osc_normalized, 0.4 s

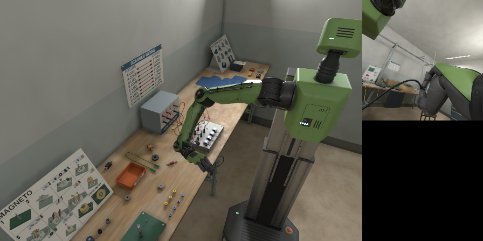R 267 -337 215, 33 80 -51, 48 32 82, 2, tips 18 35 106, 18 57 108, 7 46 62, -10 43 56. Base. Camera 970 -200 1059, -73 -30 -61, -37 93 -1

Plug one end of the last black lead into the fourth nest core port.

[-0.003, -0.003, 0.002, 0.008, -0.003, -0.001, 1.00, -0.003, -0.041, 0.022, -0.007, 0.038, 0.028, 0.000, 0.000, 0.000, 0.001, 0.008, -0.008, 0.000, 0.000, 0.000]
